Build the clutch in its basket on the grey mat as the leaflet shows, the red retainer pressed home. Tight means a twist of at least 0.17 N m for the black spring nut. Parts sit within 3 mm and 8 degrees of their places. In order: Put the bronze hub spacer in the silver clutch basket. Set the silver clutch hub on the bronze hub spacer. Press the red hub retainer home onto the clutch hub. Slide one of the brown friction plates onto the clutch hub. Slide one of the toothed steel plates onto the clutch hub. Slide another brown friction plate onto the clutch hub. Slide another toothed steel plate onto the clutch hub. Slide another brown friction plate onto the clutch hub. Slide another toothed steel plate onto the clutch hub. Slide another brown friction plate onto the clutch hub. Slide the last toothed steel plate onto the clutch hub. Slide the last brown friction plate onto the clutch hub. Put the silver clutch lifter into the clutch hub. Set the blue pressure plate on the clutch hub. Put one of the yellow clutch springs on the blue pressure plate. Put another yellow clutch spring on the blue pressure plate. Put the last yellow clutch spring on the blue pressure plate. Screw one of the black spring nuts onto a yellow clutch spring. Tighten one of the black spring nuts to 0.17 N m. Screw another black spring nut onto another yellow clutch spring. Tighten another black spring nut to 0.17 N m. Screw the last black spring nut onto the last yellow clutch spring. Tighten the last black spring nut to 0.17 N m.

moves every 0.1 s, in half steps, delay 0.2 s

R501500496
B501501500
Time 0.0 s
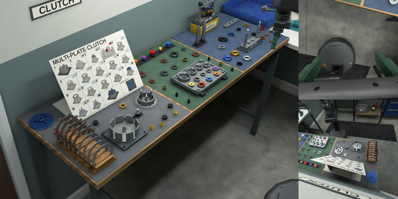C538 R655707633500600500542500591110e707624558

B503505499
B506510497
B509515496
B512520495
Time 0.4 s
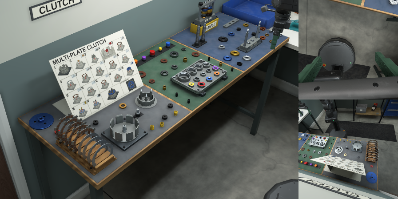C538 R653707632500600500542500591110e705624557

B514524494
B517528493
B520532492
B523537490
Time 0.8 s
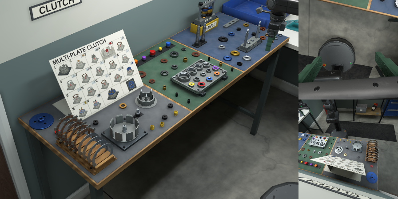C538 R645707627500600500544500590110e695624551

B525541489
B527544489
B528547489
B529550488
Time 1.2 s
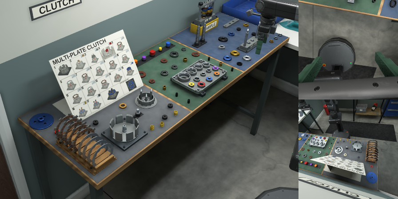C538 R630707618500600500547500588110e678624541

B532553486
B534555485
B536557485
B537559485
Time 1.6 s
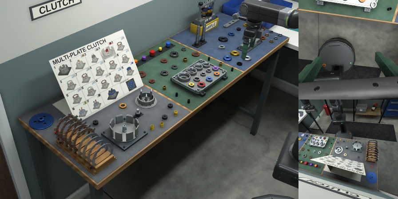C538 R611707608500600500550500586110e654624530

B537560484
B537561484
B538561484
B538561484
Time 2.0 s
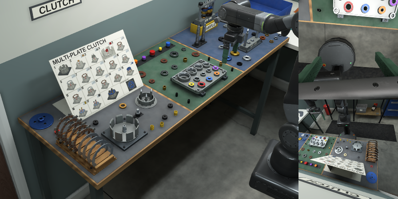C538 R588707596500600500555500584110e628624517

B538561484
B538561484
B537560485
B536559485
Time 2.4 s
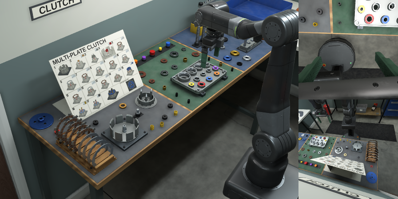C538 R564707586500600500559500581110e600624504

B535557485
B534554486
B532552487
B530550487
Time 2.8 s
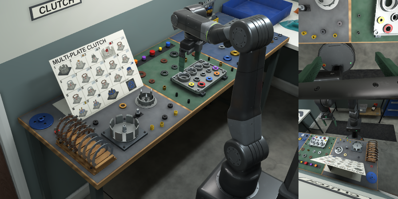C538 R541707578500600500562500578110e573624494

B528547488
B526543489
B524539490
B522536490
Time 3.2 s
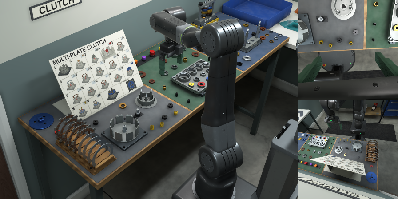C538 R522707571500600500565500576110e551624487

B520532491
B517528493
B514523495
B511518495
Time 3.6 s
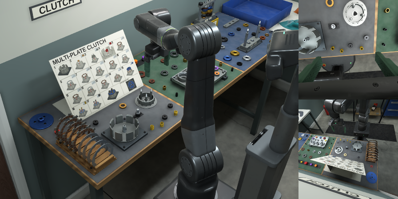C538 R509707568500600500567500574110e536624482

B508514496
B506509498
B503504499
hold
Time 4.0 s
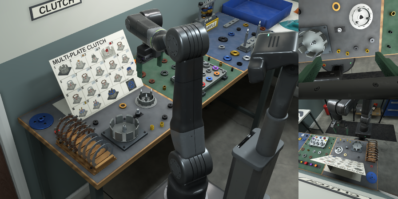C538 R503707566500600500568500573110e529624481

hold
hold
hold
R489500477
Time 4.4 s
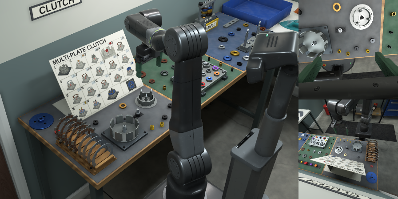C538 R503707566500600500568500573110e529624481

R479504451
R473512427
R469524412
R470538404
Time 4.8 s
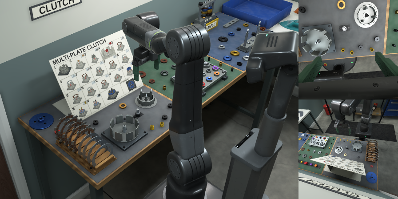C538 R499709557500600500568500573110e531623474

R474550405500498500500
R480556417
R487554429
R494544449
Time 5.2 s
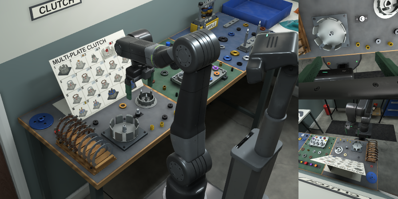C538 R494719537501600500567499574110e536622464

R498530468
R499514487
hold
R500500500
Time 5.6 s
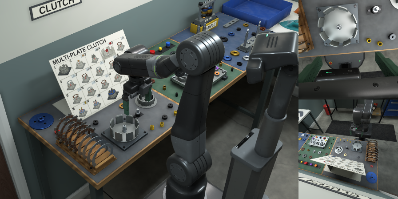C538 R493726529500600500567500574110e537622462

hold
R497500503500500500460
R490508522500500500460
R484518546500500500460
R475530568
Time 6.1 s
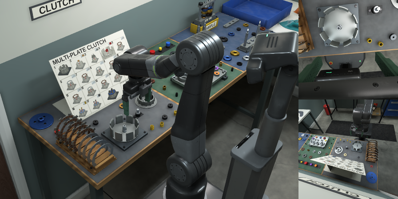C538 R492727531500600500567500574110e535622464

R469538581500500500466
R468544585
R468544585
R468544585
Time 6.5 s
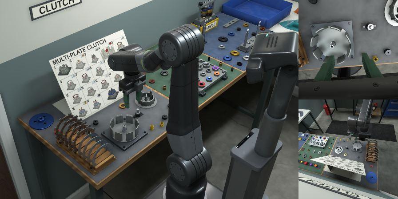C538 R485735548500600499568500574054e522625481

R469546583
R471548581502498500500
R472550580
R474554572
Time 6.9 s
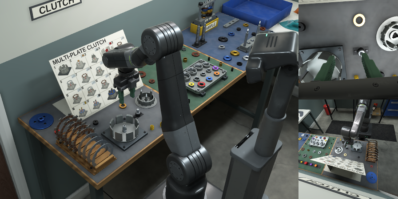C538 R478746567501600499567500574054e510633499

R477554560
R487548536
R495538513
R500518502
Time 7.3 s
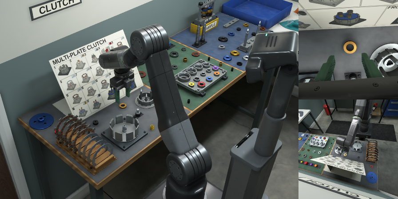C538 R474758580501600499567500574054e502643512

R500504498
hold
hold
hold
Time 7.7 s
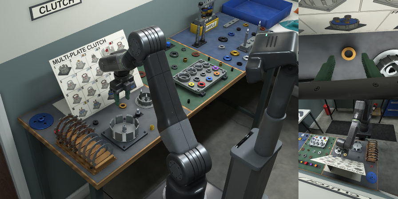C538 R473761580500600500567500574054e501644514

hold
hold
R501496496
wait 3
R502514499
R502528500
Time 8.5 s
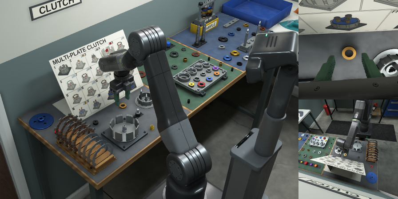C538 R473760580500600500567500574054e501644513

R502534500
R502528499
R502516499
R500504498
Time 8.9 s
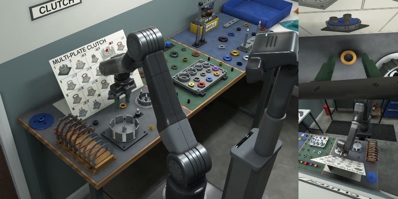C538 R474767580500600500567500574054e499647516

hold
R500498498500500502460
R500498498500500502460
R500498498502500500460
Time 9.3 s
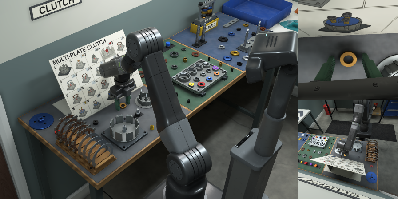C538 R474768580500600500567500574054e499647517

hold
hold
R500500498500500500462
hold
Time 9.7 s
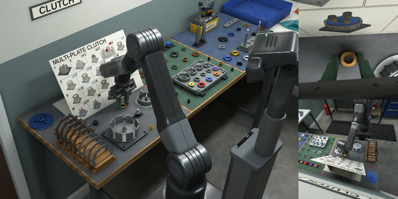C538 R474768580500600500567500574032e499647516

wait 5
R501476496
R503450488
R505438464
R507438440
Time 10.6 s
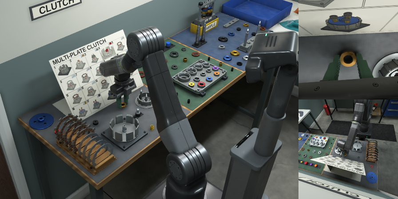C538 R474763579500600500567500574032e501644514

R508446419
R511454408
R510462403
R511470400
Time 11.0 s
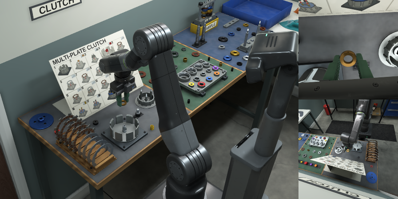C538 R475751563500600501567500574032e508634498

R511478398
R512484402
R510498418
R507512438
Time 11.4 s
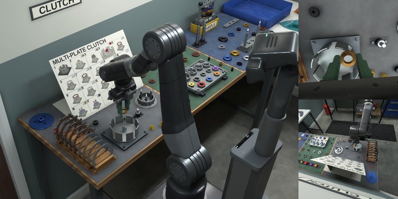C538 R478746541500600501567500574032e516627482

R502524466
R501528486
R501518496
hold
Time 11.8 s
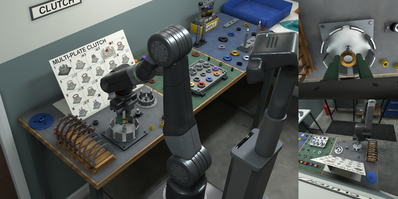C538 R479750532500600500567500574032e516626479

hold
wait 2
R501500502
hold
R500500500
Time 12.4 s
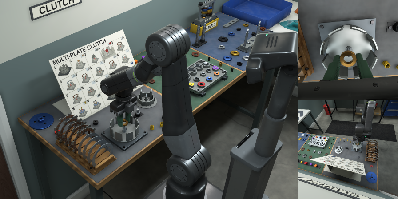C538 R479751532500600500567500574032e516626480

hold
hold
hold
R502510500
R502522500
